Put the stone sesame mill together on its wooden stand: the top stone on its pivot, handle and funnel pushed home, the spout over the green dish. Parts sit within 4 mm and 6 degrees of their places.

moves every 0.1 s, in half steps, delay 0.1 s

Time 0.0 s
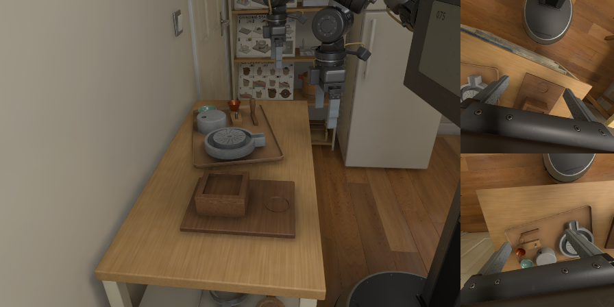C531 R535592554500600500502500400110e588502580 L552596448500600500501500400110e565484401

hold
R500494500 L500494500
R500482500e500482500 L500482500e500482500
R500468500e500468500 L500468500e498468501
R501464497e498464501 L502466499e498464501
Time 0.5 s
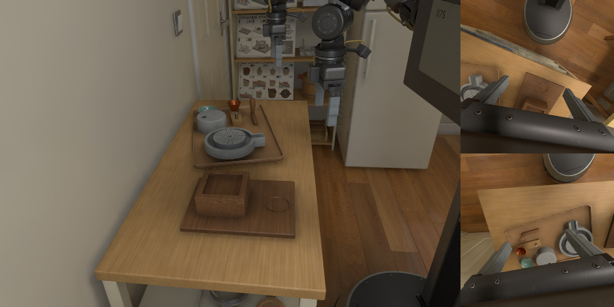C531 R535590554500600500502500400110e588501580 L552593448500600500501500400110e566483401

R502476499e498476501 L501478497e498476501
hold
hold
hold
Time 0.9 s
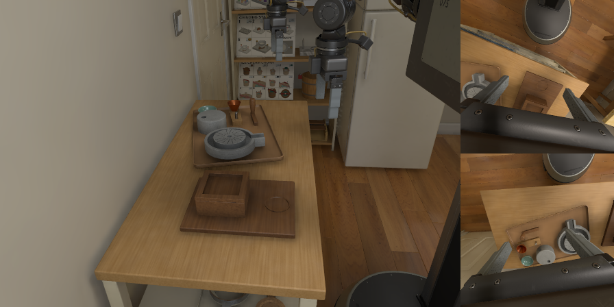C531 R536586554500600500502500400110e587496580 L552589448500600500501500400110e565478401

hold
L502498499
hold
hold
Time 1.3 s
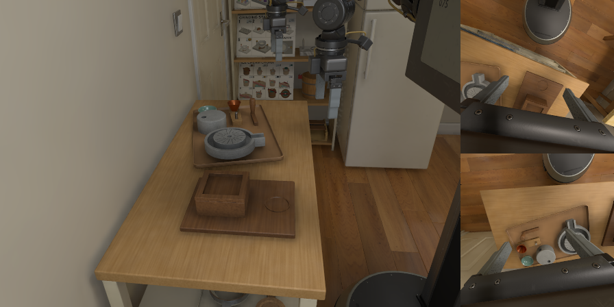C531 R535586554500600500502500400110e588496580 L552589448500600500501500400110e565478401

R501500504
R504498511
R508496518498500501500
R512494524497500503500e528498514
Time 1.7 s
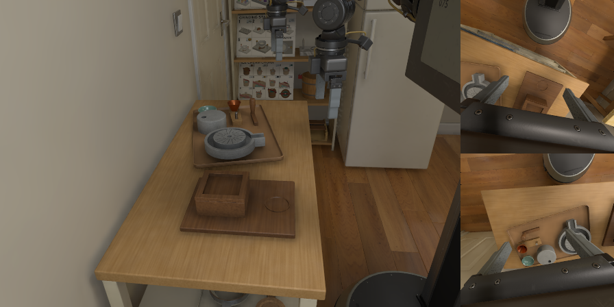C531 R536586555500600500502500400110e588496581 L552589448500600500501500400110e565478401

R515494529497498503500e535498516
R519494534497498503500e537500518
R522496537494498502500e541506523
R525496538492498502500e545508523
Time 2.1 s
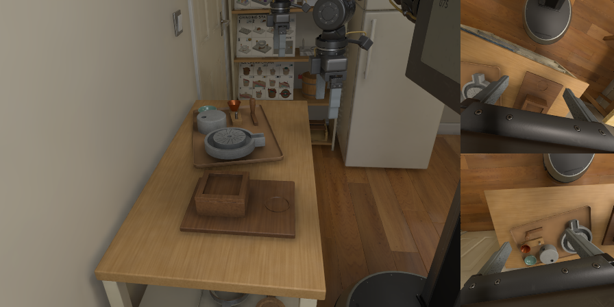C531 R539585562498600497503497400110e595496584 L553589448500600500501500400110e565478401

R529500537492496502500e550512526
R531504538491496505500e553518527
R532508536489494506500e555522529
R535514531487492504500e555530529
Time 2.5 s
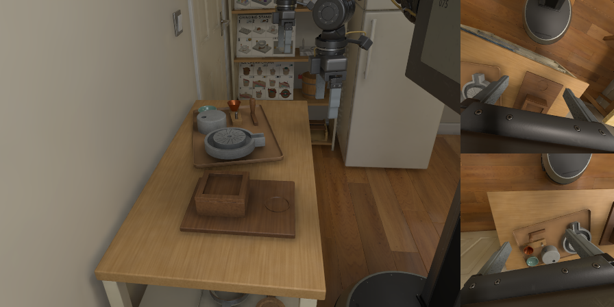C531 R545585569495599491505491401110e605499590 L552589448500600500501500400110e565478401

R535520525485490505500e555538529 L500500500
R533526519483488507500e555544529
R531532511480486509500e551550528
R529536499478482509500e546558527
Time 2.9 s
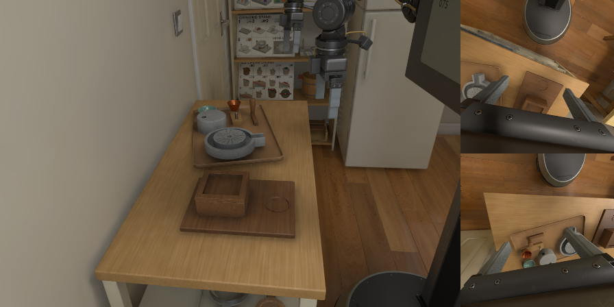C531 R551589574492597479513480403110e616506596 L552589448500600500501500400110e565478401

R524542488476478512500e541564525
R517544476477476514500e529572520
R510548465475472514500e521578519
R503546451475470514500e507580515
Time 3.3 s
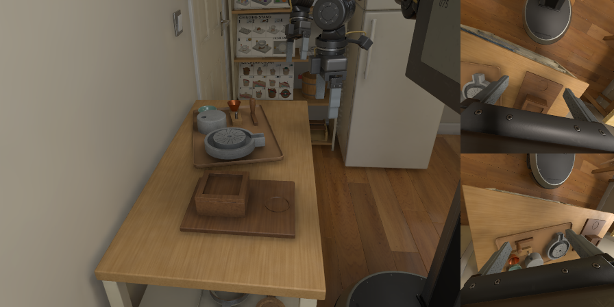C531 R556598571489592461530466411110e624519601 L553589448500600500501500400110e565478401

R496546440474466517500e498580513
R490542430475462521500e485584507
R483538419474458523500
R478530411476456524500e462574499
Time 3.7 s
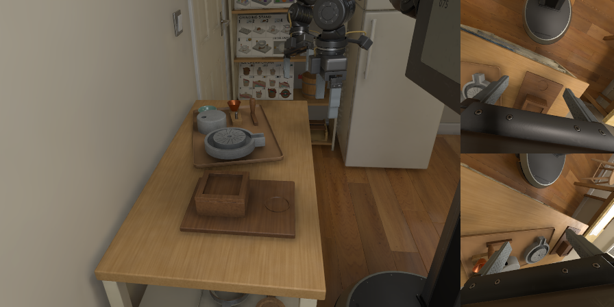C531 R555607559490582443556457429110e624535603 L552589448500600500501500400110e565478401

R475526407479454526500e449564493
R472516400479450528500e441556485
R472510400480450529500e432548484
R473504402482448531500e426536479
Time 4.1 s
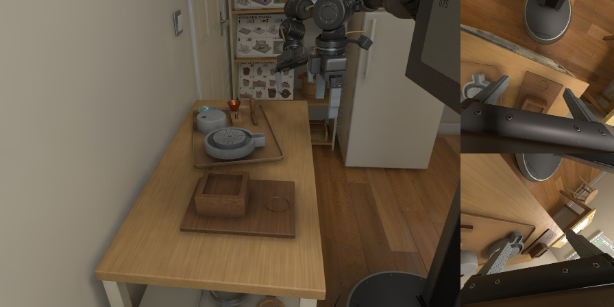C531 R550611540498570429582461458110e614549602 L552589448500600500501500400110e565478401

R475498407487448531500e423522476
R475496416491448532500e418508474
R477498428498448532500e419498469
R475500443505448534500e420486467
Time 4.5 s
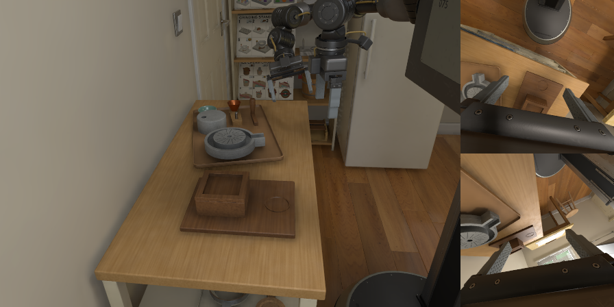C531 R545612522510565425598478494110e599554597 L552589448500600500501500400110e565478401

R477504459512450536500e429474468
R474506479517450539500e431466469
R473508496520452538500e438460471
R470506510525452538500e447450471
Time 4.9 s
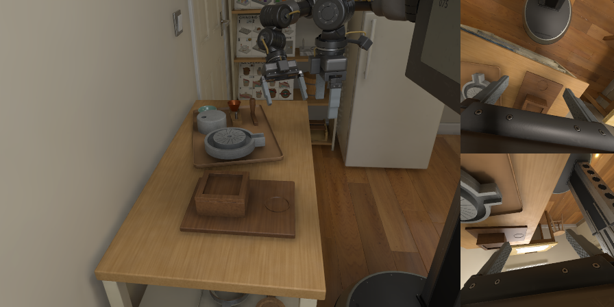C531 R540612515518574435596503529110e584550591 L552589448500600500501500400110e565478401

R469504520528454535500e451444471
R465498530530454535500e457440472
R465494536529456531500e464442474
R467490540530458528500e471444476
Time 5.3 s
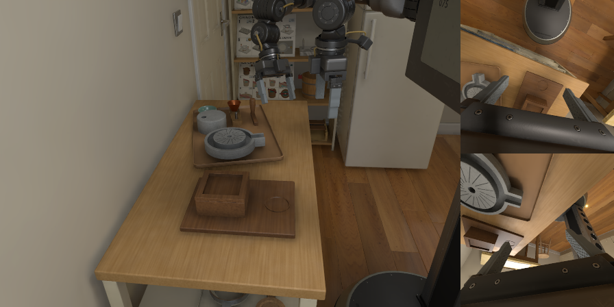C531 R533613519515588456579516560110e574540585 L552589448500600500501500400110e565478401

R468486544529462524500e474446472
R469480548528464523500e482444476
R471476547527468519500e487446479
R474476544526472515500e490450480
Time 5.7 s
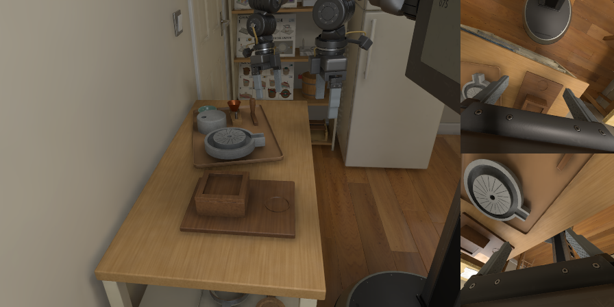C531 R527610528509597476557514581110e569529580 L552589448500600500501500400110e565478401

R477476541523476514500e492456482
R480476536520478510500e493464483
R483478533518482509500e496468487
R486482528514486506500e496474489
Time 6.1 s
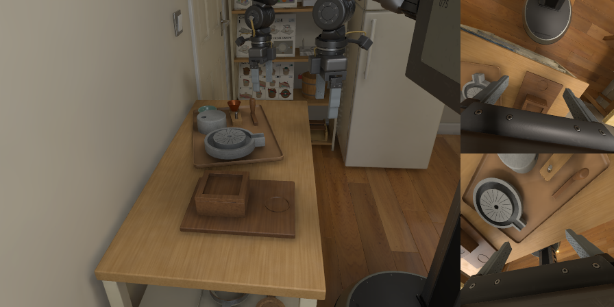C531 R522605536503600492542506591110e568520576 L552589448500600500501500400110e565478401

R490484522512490505500e499476490
R494490514509492503500e500484494
Re499494496
hold
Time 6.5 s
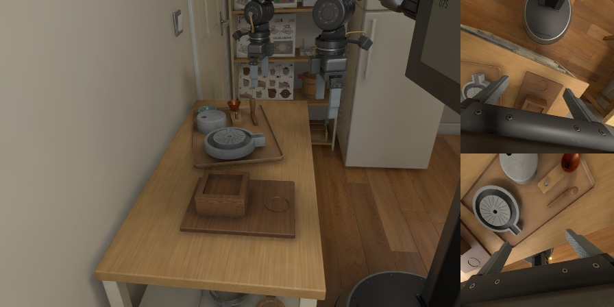C531 R520602540500600500535500594110e567515574 L552589448500600500501500400110e565478401

R500498500
hold
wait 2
B501500508
B503500524
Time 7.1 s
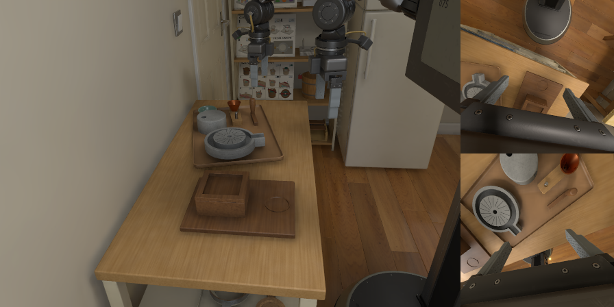C531 R520602540500600500535500594110e567515574 L552589448500600500502500400110e565478401

R497500497 B505500542
B507500553
R496500491 L496502493 B507500555
L499500494 B506500546
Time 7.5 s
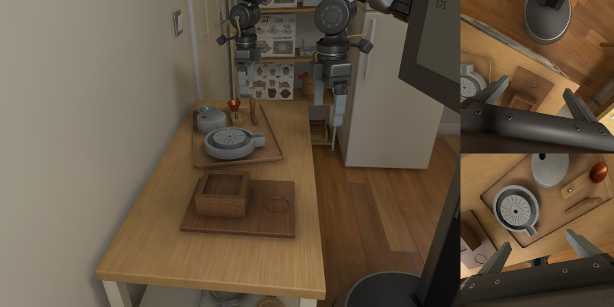C531 R506602523500600500523500597110e552515565 L550589436500600500514500401110e568478392

B504500529
R505498507
R505500511 L505498509
hold
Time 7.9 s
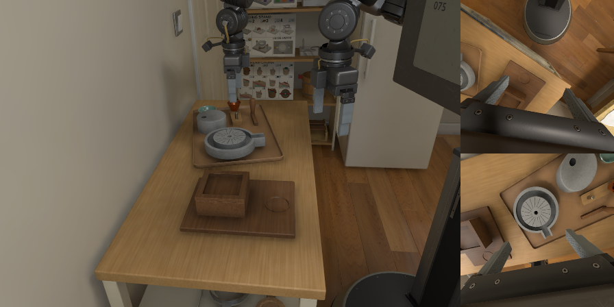C531 R499602512500600500516500599110e539515554 L550589428500600500521500402110e572478384

hold
hold
hold
hold
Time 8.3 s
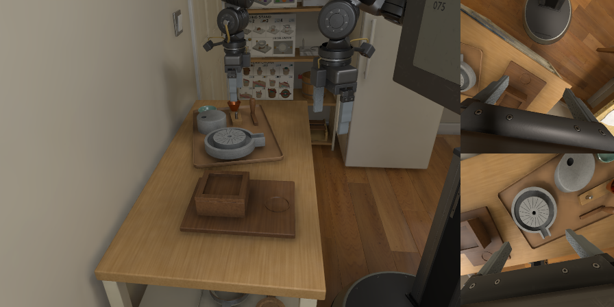C531 R500602513500600500516500599110e539515555 L550589429500600500521500402110e572478385

hold
R500518504500494500500 L510500481
R500538502500486500500 L517500456
R500566502500476500500 L526500423
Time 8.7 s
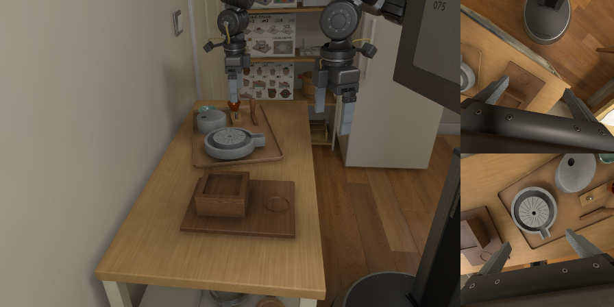C531 R500605513500600500513500599110e539516555 L551589427500600499521499402110e572477384

R500584502500468500500 L536500404
R500594504500466500500 L540500393e523480415
R501590506500470500500 L542498393e521490401
R500572504498478502500 L543500393e518506385
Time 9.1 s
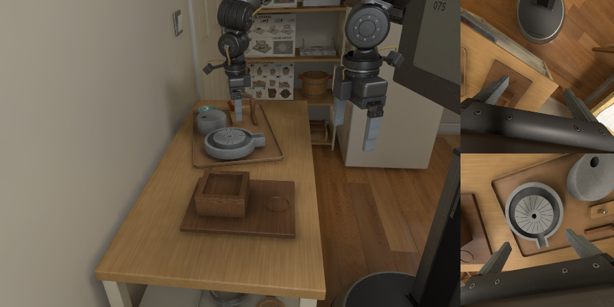C531 R500621514501600500492500600110e537524555 L558589408500600500521500402110e575474369

R500550502498488502500 L541500395e516522371
R500526500 L542502391e522532367
L541500395e530534374
L533500414e534526404
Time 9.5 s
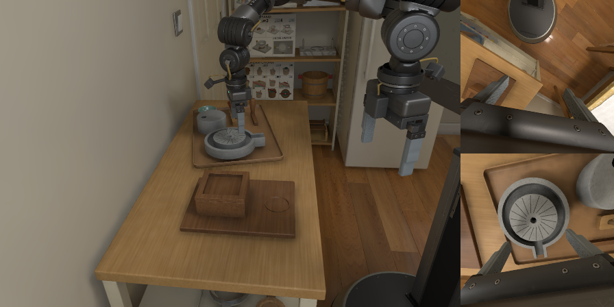C531 R500630515500600500485500599110e535530554 L565589389500600500521500402110e579477344

L524500441e529520432
L513500470e516512464
Le505506487
hold
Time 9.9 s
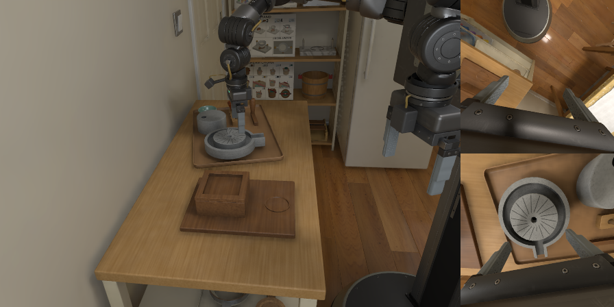C531 R500630514500600500485500599110e535530554 L571589376500600500521500402110e585482328

hold
hold
hold
hold
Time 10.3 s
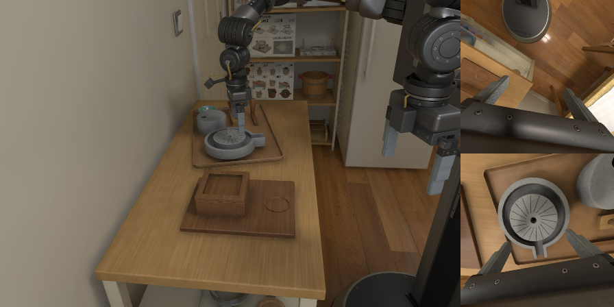C531 R500630514500600500485500599110e535530554 L571590376500600500521500402110e585482329

R502500498
hold
hold
R500498500
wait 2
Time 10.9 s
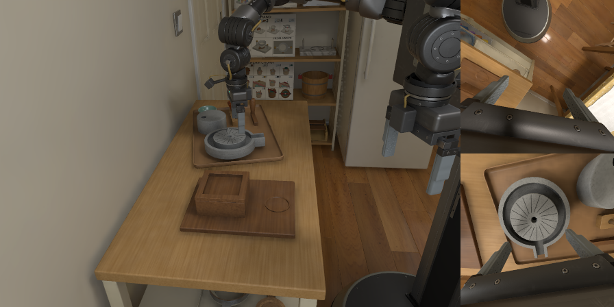C531 R500630514500600500485500599110e535530554 L571589376500600500521500402110e585482329

R498514500
R498530498502500500500
R498540498
R496538498
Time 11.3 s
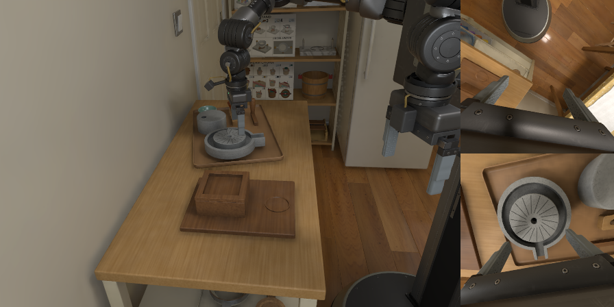C531 R500633514500600500485500599110e535532553 L571589376500600500521500402110e585482329

R492530501
R490522499
R488518499
R488516497
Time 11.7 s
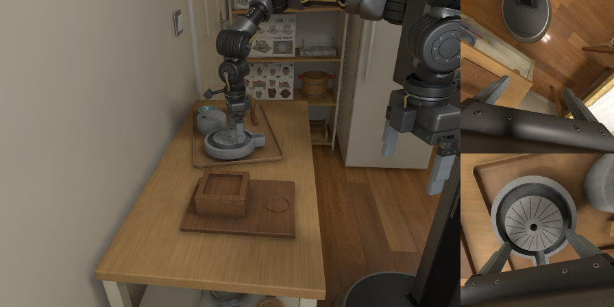C531 R498639514500600501485499599110e533536551 L571589376500600500521500402110e585482329

R488518497
R490518497
R494516499
R496512500
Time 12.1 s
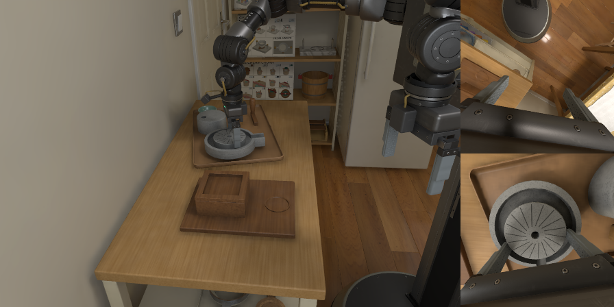C531 R496643514500600500485500599110e531538549 L571590376500600500521500402110e585482329

hold
hold
hold
R500500500500500500475
hold
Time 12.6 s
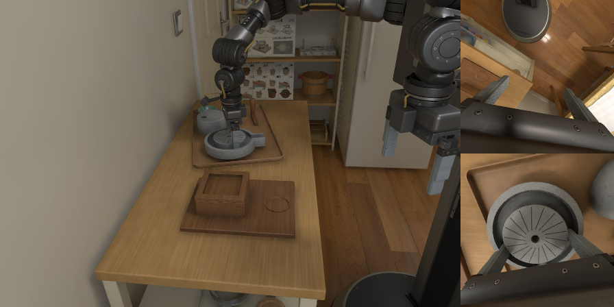C531 R495644514500600501485499599110e531539548 L571589376500600500521500402110e585482329

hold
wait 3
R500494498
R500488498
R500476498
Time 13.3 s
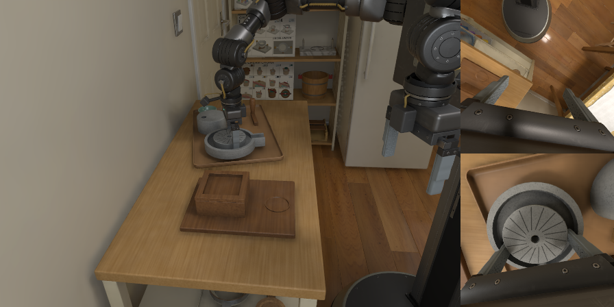C531 R495644514500600501485499599109e531539548 L571590376500600500521500402110e585482329

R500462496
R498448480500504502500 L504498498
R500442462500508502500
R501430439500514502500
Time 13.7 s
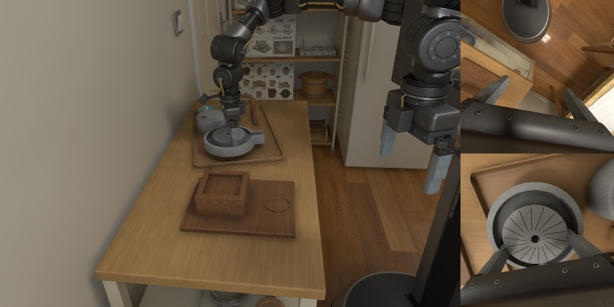C531 R495641513501600501486499599110e531537548 L570589377500600499521499402110e585482329

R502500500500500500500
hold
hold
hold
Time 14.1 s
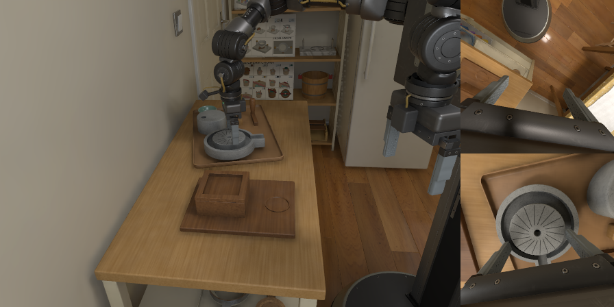C531 R495639512500600500486500599110e531536548 L571589376500600500521500402110e585482329

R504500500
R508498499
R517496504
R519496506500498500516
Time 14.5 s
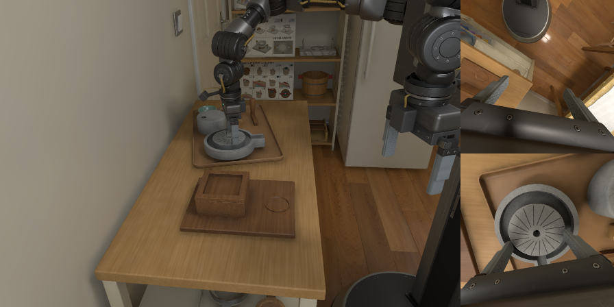C531 R495639512500600500486500599094e531536548 L571589376500600500521500402110e585482329

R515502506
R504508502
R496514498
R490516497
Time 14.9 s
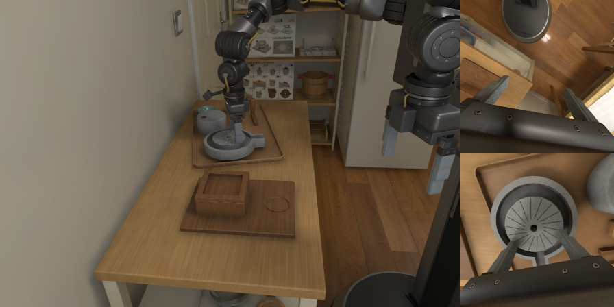C531 R498639513500600500485500599085e532536550 L571589376500600500521500402110e585482329

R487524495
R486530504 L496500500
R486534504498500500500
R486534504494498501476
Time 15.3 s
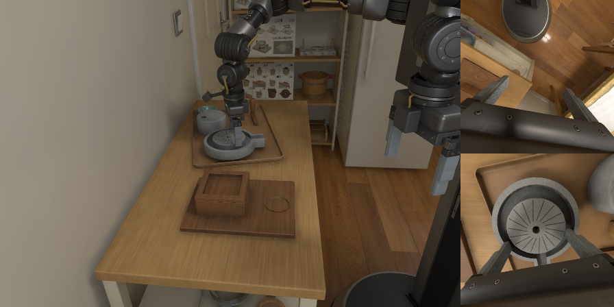C531 R497640512500600503486497599109e531537548 L572589375500600500521500402110e585482329

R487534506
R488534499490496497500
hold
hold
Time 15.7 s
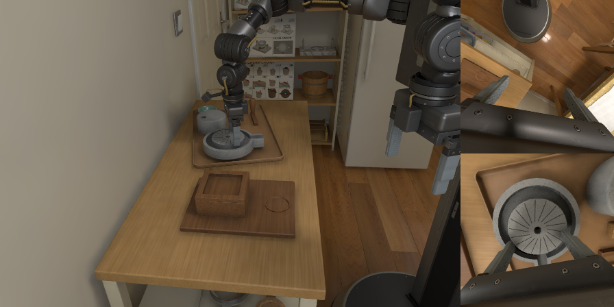C531 R496640512499600504486496599093e530538547 L572589375499600500521500402110e585482329

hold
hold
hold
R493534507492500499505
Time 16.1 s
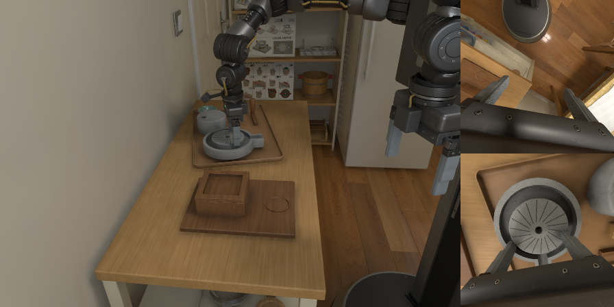C531 R496640511499600504485496599090e530538546 L572589375500600500521500402110e585482329

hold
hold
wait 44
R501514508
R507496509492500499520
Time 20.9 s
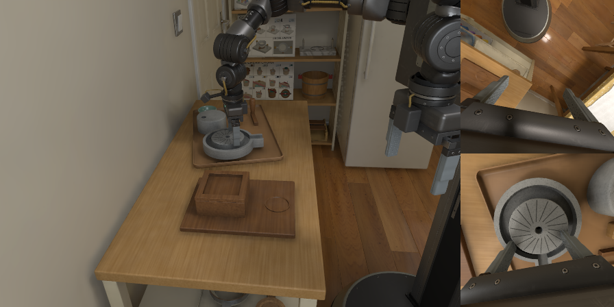C531 R496640511499600504485496599090e530538546 L572589375500600500521500402110e585482329

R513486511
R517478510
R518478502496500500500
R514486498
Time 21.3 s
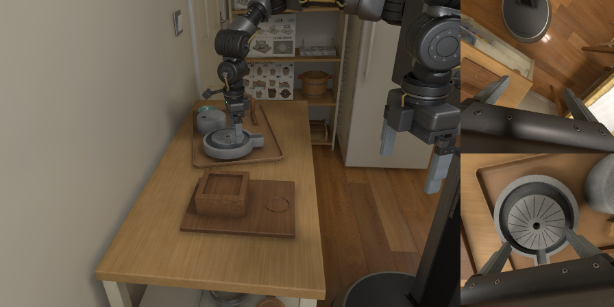C531 R498637513500600501485499599110e533536551 L570589376500600500521500402110e585482329

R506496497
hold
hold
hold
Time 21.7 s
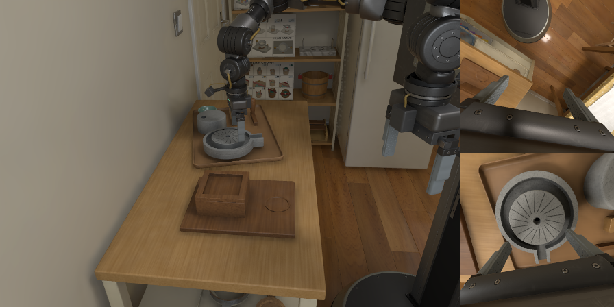C531 R499636513500600501485499599110e534535552 L570589376500600500521500402110e585482329

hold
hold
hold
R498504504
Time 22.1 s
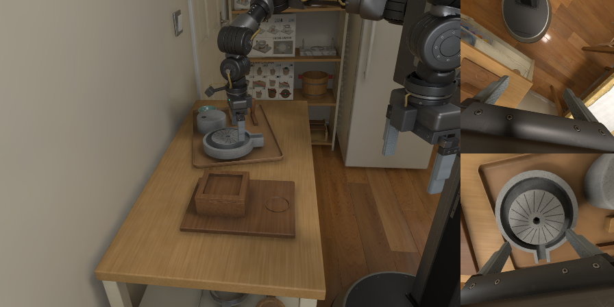C531 R500636513500600501485499599110e534535552 L571589376500600500521500402110e585482329

R497508508
R497508510498500500500
R497508506
R496510502
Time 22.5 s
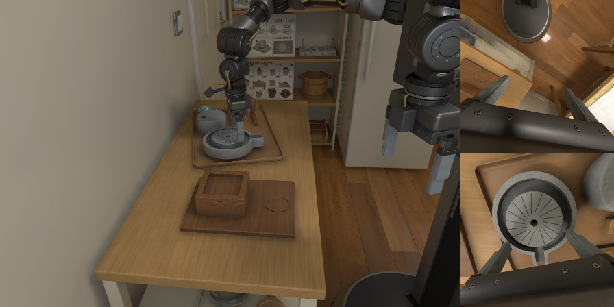C531 R499637514500600500485500599110e534536553 L570589376500600500521500402110e585482329

R494512499
R494512499
R492510499
R492508499
